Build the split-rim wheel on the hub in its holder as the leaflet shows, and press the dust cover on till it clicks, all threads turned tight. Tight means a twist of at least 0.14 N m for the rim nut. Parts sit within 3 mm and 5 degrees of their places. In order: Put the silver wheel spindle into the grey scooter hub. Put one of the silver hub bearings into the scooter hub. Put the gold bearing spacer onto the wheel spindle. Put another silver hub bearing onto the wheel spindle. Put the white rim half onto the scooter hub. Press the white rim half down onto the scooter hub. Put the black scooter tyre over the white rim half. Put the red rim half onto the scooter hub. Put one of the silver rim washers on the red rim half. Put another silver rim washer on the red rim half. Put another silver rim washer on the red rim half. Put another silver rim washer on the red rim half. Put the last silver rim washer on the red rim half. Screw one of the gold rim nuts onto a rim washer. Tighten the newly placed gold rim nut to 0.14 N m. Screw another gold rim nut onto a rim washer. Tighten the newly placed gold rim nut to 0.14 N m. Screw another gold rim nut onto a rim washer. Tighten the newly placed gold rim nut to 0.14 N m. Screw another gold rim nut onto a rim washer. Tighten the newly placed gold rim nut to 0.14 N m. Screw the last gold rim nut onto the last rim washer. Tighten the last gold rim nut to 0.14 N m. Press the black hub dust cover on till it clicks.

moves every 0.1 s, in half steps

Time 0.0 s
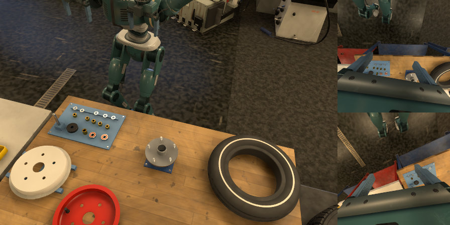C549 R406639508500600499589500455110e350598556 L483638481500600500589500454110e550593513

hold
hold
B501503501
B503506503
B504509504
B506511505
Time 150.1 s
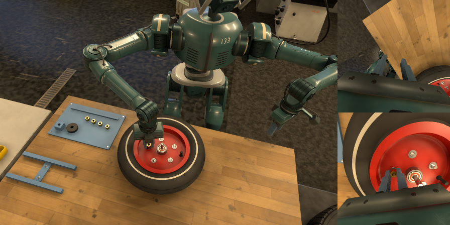C549 R491707380500600500599500514017e440638433 L612679383500600500416500445039e672636429

R500500500500610500500e502490499
R500500500500618500500
R500500500500618500496
R500500500500618500500
R502500499502618499500
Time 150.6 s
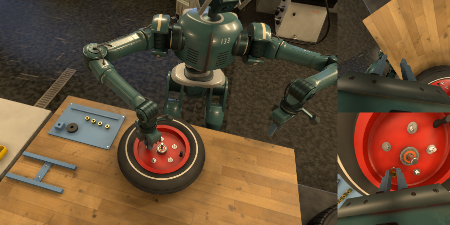C549 R491707380500600500552500414016e440637434 L612679383500600500416500445039e672636429

R502500499502616499500e502492499
R502500499501618502500
R502500499501618502500
R502500499500616500500
R502500499500616500500
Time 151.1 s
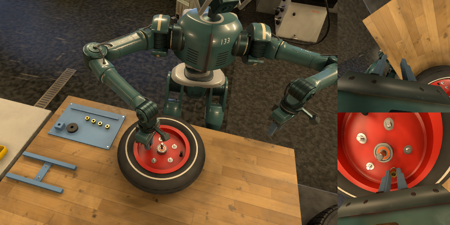C549 R491707380500600500457500410016e440636433 L612679383500600500416500445039e672636429

R502500499500618500500
R502500499500618500500e502490499
R502500499500616500500
R502500499500616500500
R502500499502618499500
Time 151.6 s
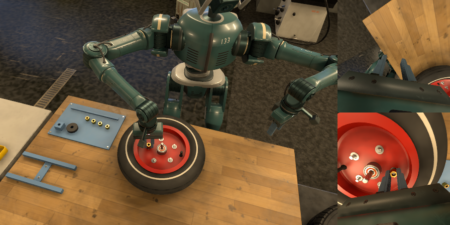C549 R491707380500600500400500496016e440635433 L612679383500600500416500445039e672636429

R502500499502618499500
R500500500501616502500e505494496
R500500500501616502500
R500500500502618499500
R500500500502616499500
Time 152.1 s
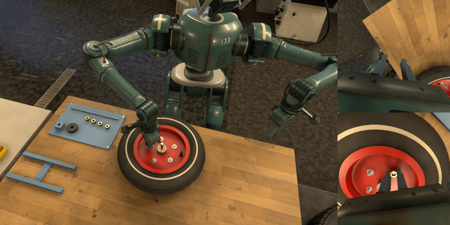C549 R491707380500600500450500587016e440635433 L612679383500600500416500445039e672636429

R500500500501618502500e505492496
R500500500501610502500
R500500500500570500500
hold
hold
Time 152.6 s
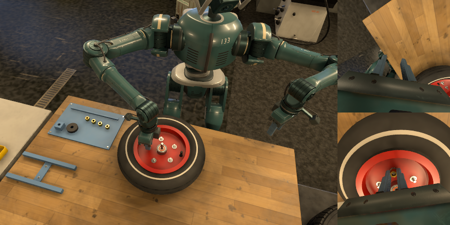C549 R491707380500600499522501597016e440634433 L612679383500600500416500445039e672636429

hold
R500500500500452500510
R500500500500404500508e500500500
R500500500500384500500
R500500500500384500500
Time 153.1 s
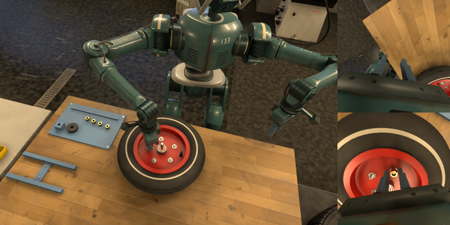C549 R491707380500600500467500594024e440634433 L612679383500600500416500445039e672636429

R500500500500382500500
R500500500499382498500e500502500
R500500500499382498500
R500500500500382500500
R500502500500384500500
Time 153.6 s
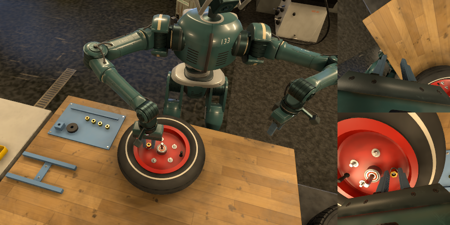C549 R491707380500600500400500503024e440635433 L612679383500600500416500445039e672636429

R500500500499384498500e500500500
R500500500499382498500
R500500500497384499500
R500500500498384501500
R500500500500384500500
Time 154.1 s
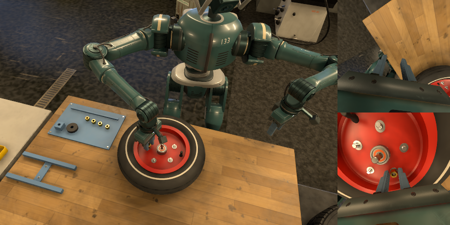C549 R491707380500600500442500418024e440637433 L612679383500600500416500445039e672636429

R500500500500384500500e500498500
R500500500499384498500
R500500500499382498500
R500500500500382500500
R500500500500384500500e500500500
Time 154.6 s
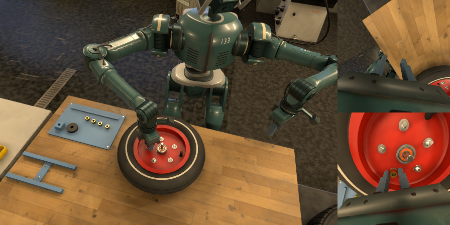C549 R491707380500600500545500411024e440638433 L612679383500600500416500445039e672636429

R500500500500382500500
R500500500500384500500
R500500500500384500500e500500500
R500500500499382498500
R500500500499398498489
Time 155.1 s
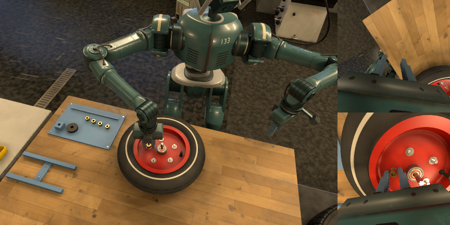C549 R491707380500600500600500508024e440638433 L612679383500600500416500445039e672636429

R500500500500480500500
R500500500501566502500e500496500
R500500500501608502500
R500500500500616500500
R500500500500618500494e502492499
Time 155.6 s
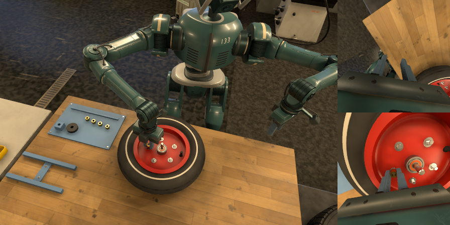C549 R491707380500600500583500444017e440638433 L612679383500600500416500445039e672636429

R500500500500620500500
R500500500500616500500
R500500500500616500500
R500500500500618500500
R500500500503616501500e503496497
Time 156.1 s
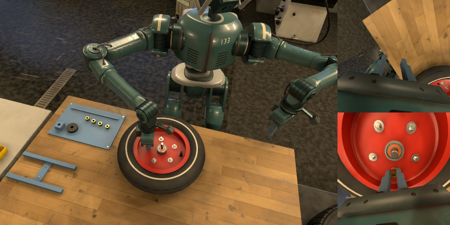C549 R491707380500600500489500401016e440637434 L612679383500600500416500445039e672636429

R500500500503616501500
R500500500500618500500
R500500500500618500500e502492499
R500500500501618502500
R500500500501618502500
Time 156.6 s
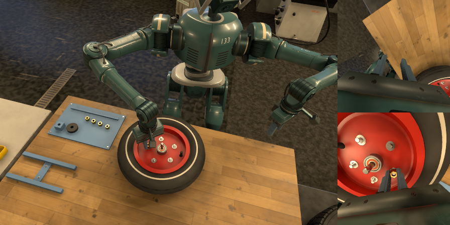C549 R491707380500600500407500464016e440636433 L612679383500600500416500445039e672636429

R500500500502616499500
R500500500502616499500
R500500500501616502500e502492499
R500500500501618502500
R500500500502618499500
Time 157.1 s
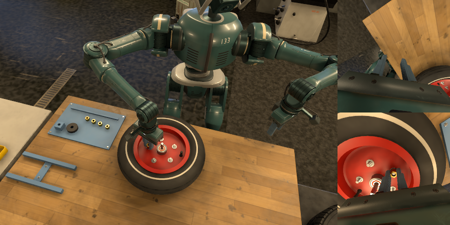C549 R491707380500600500425500566016e440635433 L612679383500600500416500445039e672636429

R500500500502618499500
R500500500501618502500e505492496
R500500500501616502500
R500500500500610500500
R500500500500570500500
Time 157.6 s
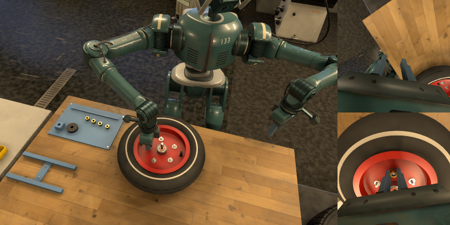C549 R491707380500600499518501598016e440634433 L612679383500600500416500445039e672636429

hold
R500500500502504499500
hold
hold
R500500500500452500510e502496499
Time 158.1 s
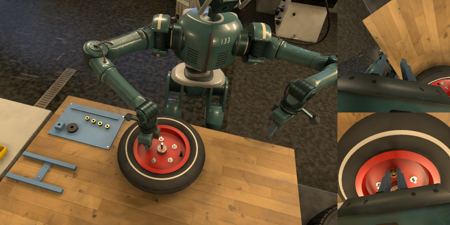C549 R491707380500600500518500598016e440634433 L612679383500600500416500445039e672636429

R500500500500402500508
R500500500500384500500
R500500500500382500500
R500500500499384498500e500500500
R500500500499384498500
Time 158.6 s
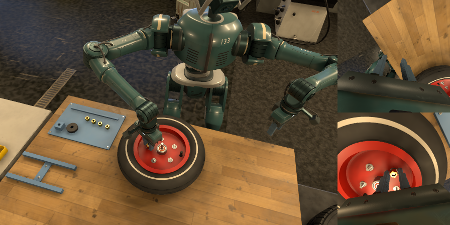C549 R491707380500600500423500563024e440635433 L612679383500600500416500445039e672636429

R500500500499384498500
R500500500500382500500
R500500500498382501500
R502500499497382499500e500498500
R500500500499384498500
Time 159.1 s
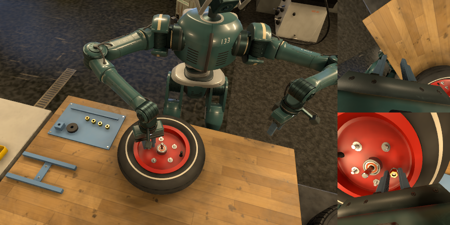C549 R491707380500600500408500460024e440636433 L612679383500600500416500445039e672636429

R500500500500384500500
R500500500500382500500
R500500500500382500500
R500500500499384498500e500500500
R500500500499384498500
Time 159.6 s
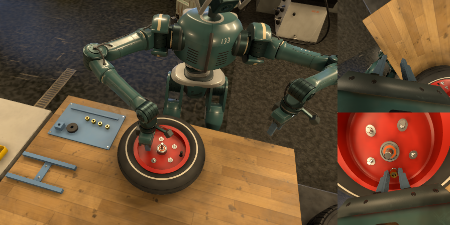C549 R491708380500600500493500400024e440637433 L612679383500600500416500445039e672636429

R500500500500382500500
R500500500500384500500
R500500500499382498500e500500500
R498500501499382498500
R500500500500384500500
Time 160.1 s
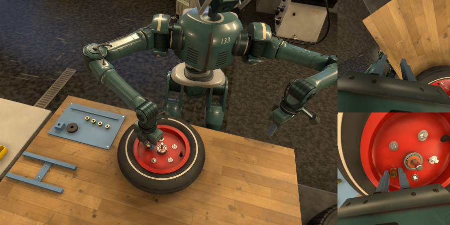C549 R491707380500600500579500439024e440637433 L612679383500600500416500445039e672636429

R500500500500384500500
R500500500499384498500e500500500
R500500500499398498489
R500500500498480501500
R500500500501568502500
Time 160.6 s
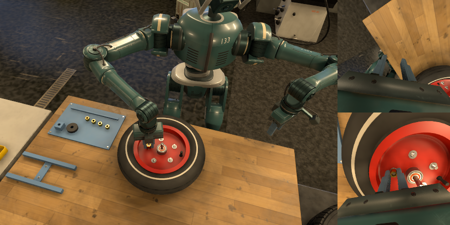C549 R491707380500600500600500505018e439638433 L612679383500600500416500445039e672636429

R500500500501610502500
R500500500500616500500e502492499
R500500500500618500494
R500500500500618500500
R500500500500618500500
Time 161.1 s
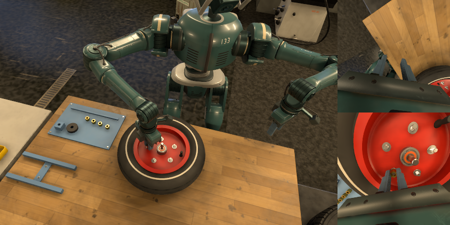C549 R491708380500600500552500415016e440637433 L612679383500600500416500445039e672636429

R500500500500618500500
R500500500500618500500e502490499
R500500500503618501500
R500500500503618501500
R500500500500616500500
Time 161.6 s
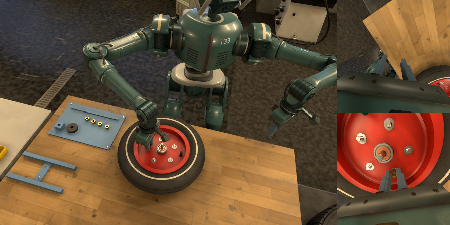C549 R491708380500600500447500415016e440636433 L612679383500600500416500445039e672636429

R500500500500618500500
R500500500501616502500
R500500500501616502500e505490496
R500500500501618502500
R500500500500616500500
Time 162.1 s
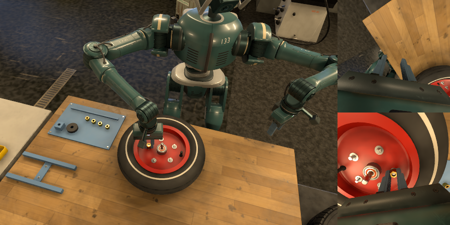C549 R491708380500600500400500507016e440635433 L612679383500600500416500445039e672636429

R500500500502618499500
R500500500502616499500
R500500500501618502500e502492499
R500500500501618502500
R500500500503616501500
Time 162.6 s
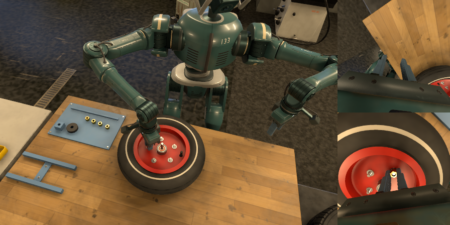C549 R491708380500600499460500592016e440635433 L612679383500600500416500445039e672636429

R500500500502616499500
R500500500500610500500e502492499
R500500500500570500500
R500500500500524500500
hold
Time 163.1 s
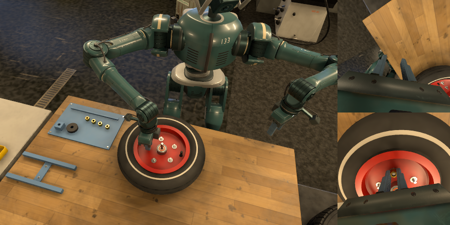C549 R491708380500600499522501598016e440634433 L612679383500600500416500445039e672636429

hold
R500500500500452500510
R500500500500404500508
R500500500500384500500
R500500500500382500500e500500500
